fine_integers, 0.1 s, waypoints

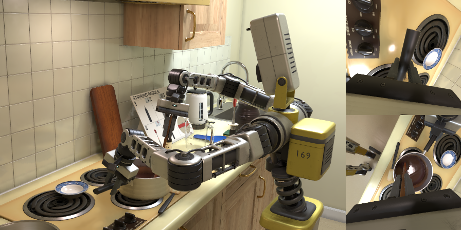R 399 171 240, 2 27 -96, 69 69 21, 9. L 465 402 93, 41 4 -91, 91 2 42, 23. Base. Camera -375 1341 673, 52 -81 -25, -83 -55 4
39872,17071,24010,-11361,-28045,-4020,869,46528,40219,9250,19717,20262,4709,2291,0,0,0

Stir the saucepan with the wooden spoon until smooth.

41267,18887,24076,-11638,-28621,-4491,0,46515,40182,9261,19468,20380,4719,1730,-7,0,-1
